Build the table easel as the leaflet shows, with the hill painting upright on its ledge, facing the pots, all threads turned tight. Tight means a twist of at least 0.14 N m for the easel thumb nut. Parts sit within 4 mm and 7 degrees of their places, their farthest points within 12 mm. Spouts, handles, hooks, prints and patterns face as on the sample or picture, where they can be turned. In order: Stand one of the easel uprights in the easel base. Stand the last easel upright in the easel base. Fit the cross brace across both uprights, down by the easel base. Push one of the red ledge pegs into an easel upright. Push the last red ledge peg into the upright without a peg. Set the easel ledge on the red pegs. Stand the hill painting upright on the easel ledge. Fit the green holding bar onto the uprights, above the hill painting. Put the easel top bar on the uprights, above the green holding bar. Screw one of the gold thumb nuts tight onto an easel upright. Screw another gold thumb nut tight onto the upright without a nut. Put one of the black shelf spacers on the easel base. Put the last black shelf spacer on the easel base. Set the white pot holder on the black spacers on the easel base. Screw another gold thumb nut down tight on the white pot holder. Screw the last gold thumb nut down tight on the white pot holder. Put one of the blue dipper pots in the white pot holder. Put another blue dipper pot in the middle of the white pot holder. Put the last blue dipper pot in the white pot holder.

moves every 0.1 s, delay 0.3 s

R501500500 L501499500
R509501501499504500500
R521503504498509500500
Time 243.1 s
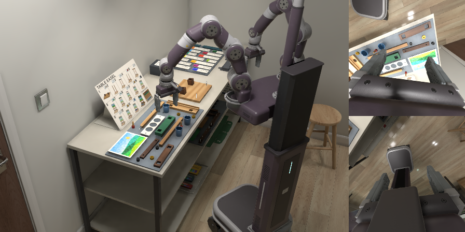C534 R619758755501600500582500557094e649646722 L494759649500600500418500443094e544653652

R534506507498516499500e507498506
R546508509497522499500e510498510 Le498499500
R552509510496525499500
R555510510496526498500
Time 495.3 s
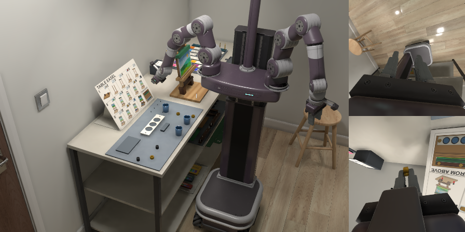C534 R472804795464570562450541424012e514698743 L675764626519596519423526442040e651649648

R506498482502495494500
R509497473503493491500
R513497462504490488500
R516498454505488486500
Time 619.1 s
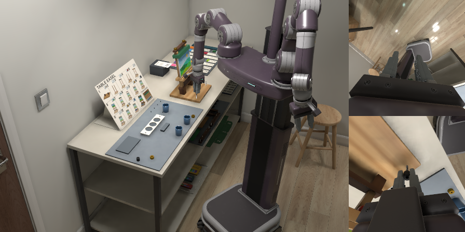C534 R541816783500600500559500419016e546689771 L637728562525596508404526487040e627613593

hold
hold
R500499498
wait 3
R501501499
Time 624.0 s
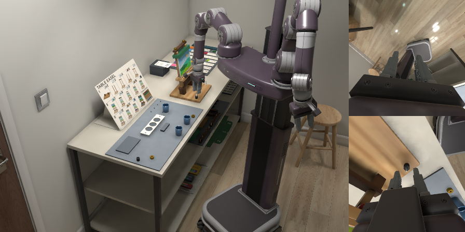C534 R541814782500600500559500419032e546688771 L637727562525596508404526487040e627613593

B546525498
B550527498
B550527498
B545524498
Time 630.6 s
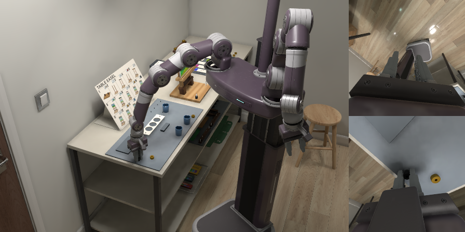C534 R458828628500600500580500560016e487707639 L618728523526596508404526488040e609612555

R500485501
R500480501
R501479501
R501481500
R501485500
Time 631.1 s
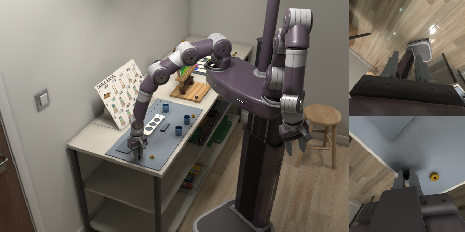C534 R458825628499600500580501560016e486704639 L618728523526596508404526488040e609612555

R501492501
R501497501
hold
hold
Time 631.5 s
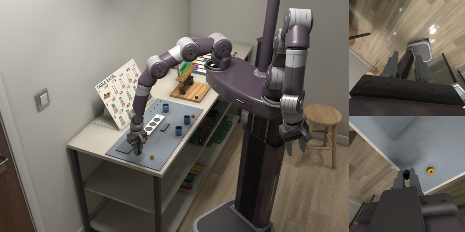C534 R458816628499600500580501560016e484695638 L618728523526596508404526488040e609612555

R507495497
R515489494
R523484491
R528481488
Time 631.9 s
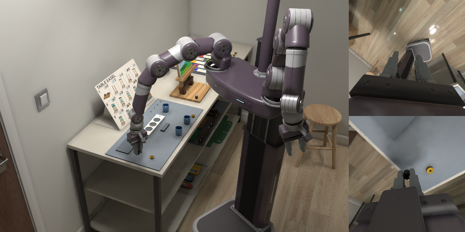C534 R459816628500600500580500560016e484694637 L618728523526596508404526488040e609612555

R529480488
R527482489
R522486491
R515490494
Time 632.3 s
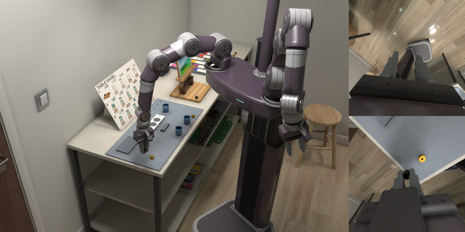C534 R470808623499600500580501560016e487683631 L618728523526596508404526488040e609612555

R508495498
hold
hold
hold
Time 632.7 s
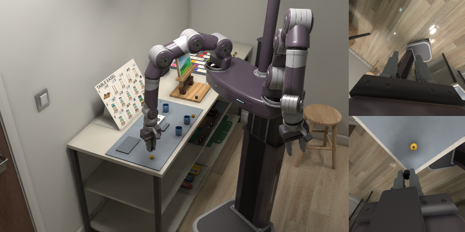C534 R476804620499600500580501560016e489678628 L618728523526596508404526488040e608612555

B499499498
B498497492
B496494482
B494490473
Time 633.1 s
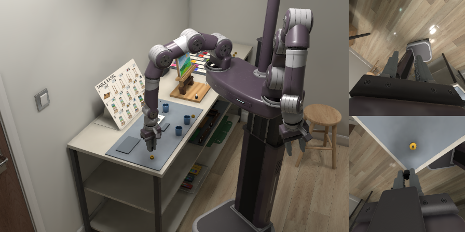C534 R476804620500600500580500560016e489678628 L618728523526596508404526488040e608612555

B492486464
B491484455
B489481447
B487478441
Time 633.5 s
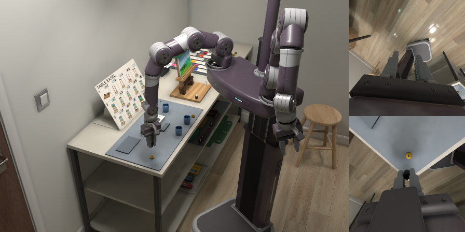C534 R475804634500600500585500553016e489678641 L610728526526596506404526496040e602612559

B485476434
B484475429
B483473425
B483472421
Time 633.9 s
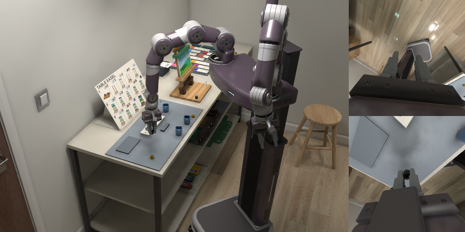C534 R476804666500600500593500538016e491678670 L589728536527596501404526513040e588612570

B482472419
B481471417
B482470418
B482471419
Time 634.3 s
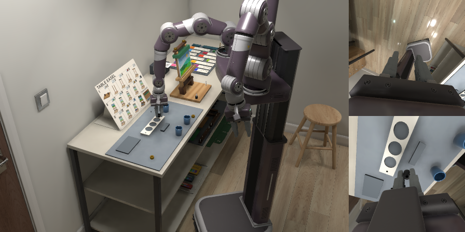C534 R486804707500600500599500515016e502678708 L566728555526596495410526534040e573612588

B482472421
B483473425
B485475429
B486477435
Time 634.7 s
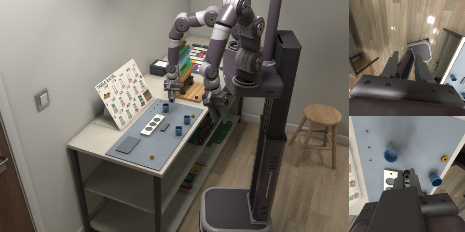C534 R507804747500600500600500491016e522678743 L548728580524596488421527555040e562612610

B487479441
B489481448
B490484455
B492487464
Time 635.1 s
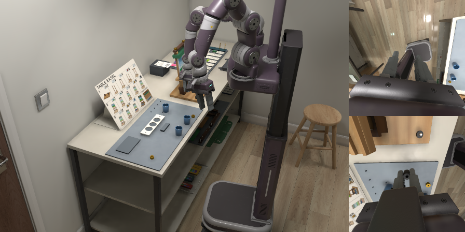C534 R530804774500600500596500471016e544678768 L537728603521596484433527570040e557612629

B494490473
B497493483
B499497492
hold
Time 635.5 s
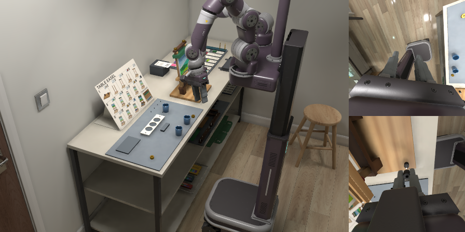C534 R546804788500600500592500461016e559678780 L534727616519596481442526577040e556612640

hold
hold
hold
hold
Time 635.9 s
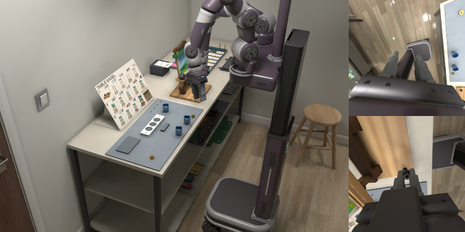C534 R548804789500600500591500459016e561678781 L533728618519596481443526578040e556612642

hold
hold
hold
hold
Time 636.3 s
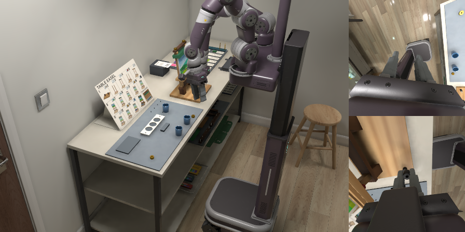C534 R548804789500600500591500459016e561678781 L533728618519596481443526578040e556612642

R505501510500504500500
R509503522500508500500
R513505534500513500500
R515506543500516500500
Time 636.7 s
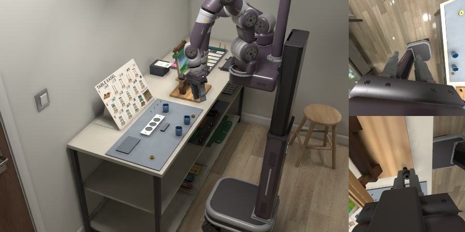C534 R548804790500600500590500457016e561678782 L533728617519596481443526578040e556612642

R517506547500518500500
R517506548500518500500
R517506546501517500500
R516506542501516500500
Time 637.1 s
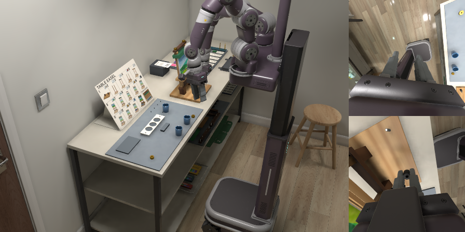C534 R554807807500600499579500438016e569683793 L533728618519596481443526578040e556612642

R512504533501513500500
R508502522501509500500
R505501511
hold
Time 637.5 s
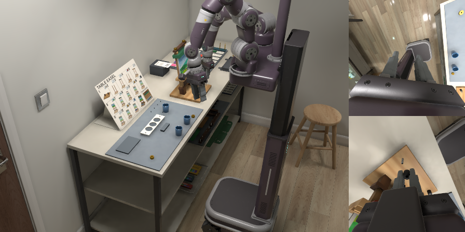C534 R560810825500600499562500422016e578689802 L533728618519596481443526578040e556612642

hold
R500499499500500500500
hold
R500500499
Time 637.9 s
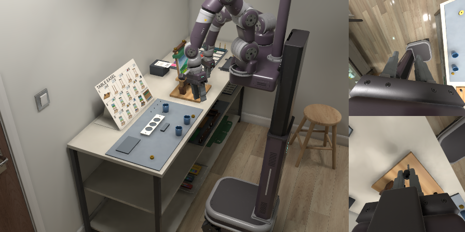C534 R561810828500600500560500420016e580690803 L533728618519596481443526578040e556612642

R499506496
R498512494
R499513495
R500510497
R501505499
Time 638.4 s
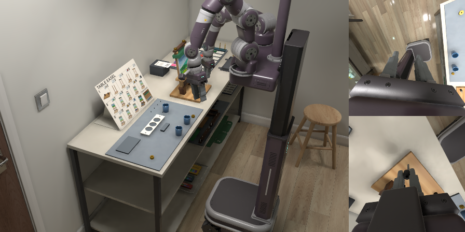C534 R560812827500600500559500420016e579693802 L533728618519596481443526578040e556612642

hold
hold
R501499499
hold
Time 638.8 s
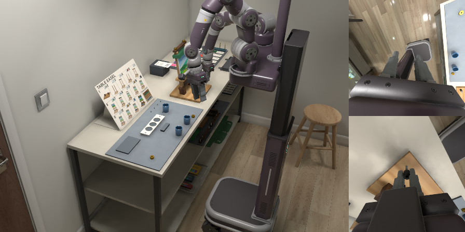C534 R560816826500600500560500420016e579696802 L533728618519596481443526578040e556612642

hold
R500499500
hold
R500499499
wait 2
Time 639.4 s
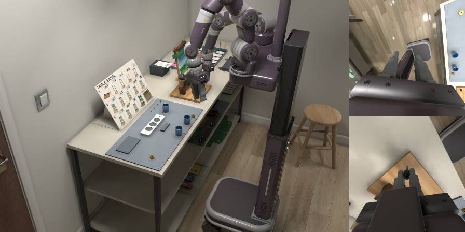C534 R560816826500600500560500420016e579696802 L533728618519596481443526578040e556612642

hold
R501500500
R501502500
R501504499
R501505499
R500505500
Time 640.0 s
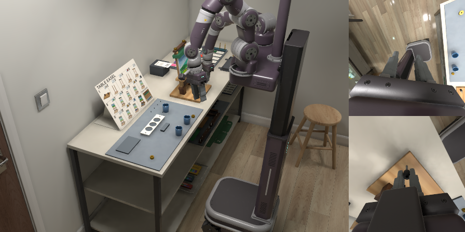C534 R560816826500600500560500420016e579696801 L533728618519596481443526578040e556612642

R500505500
R501505499
R501505499
R501504500
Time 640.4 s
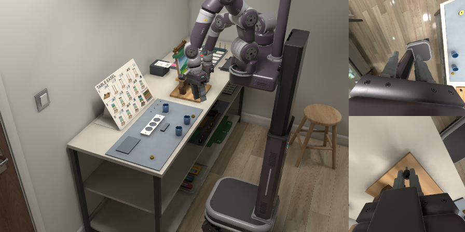C534 R559819826500600500560500420016e579700801 L533728618519596481443526578040e556612642

R501505500
R501505500
R500505500
R501505499
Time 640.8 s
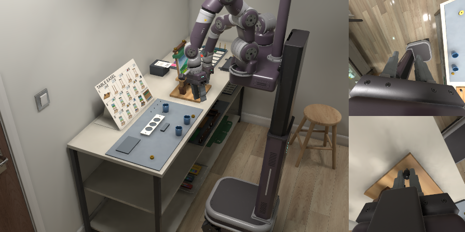C534 R560821826500600500560500420016e580702800 L533728618519596481443526578040e556612642

R501505499
R500504500
R501505499
R500504500
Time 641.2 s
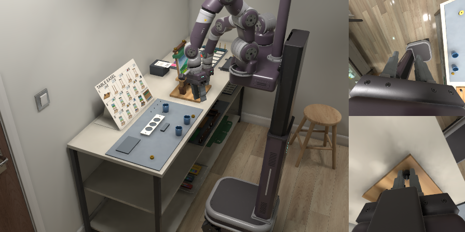C534 R560824826500600500560500420016e580705800 L533728618519596481443526578040e556612642

R501499500
hold
hold
hold
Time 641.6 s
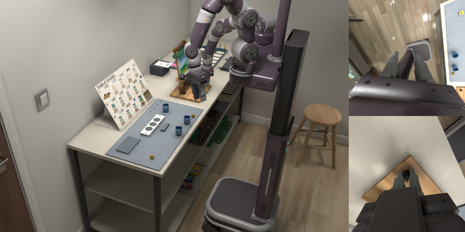C534 R560825826500600500560500420016e580707800 L533728617519596481443526578040e556612642

hold
hold
R500499499500500500516
hold
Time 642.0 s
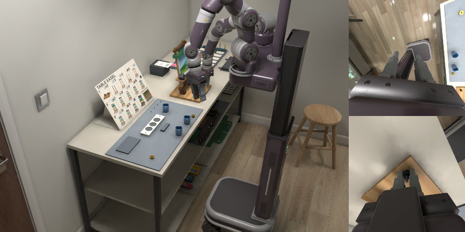C534 R560825826500600500560500420016e580706800 L533728618519596481443526578040e556612642

hold
R501499500
R501497500
R501489500
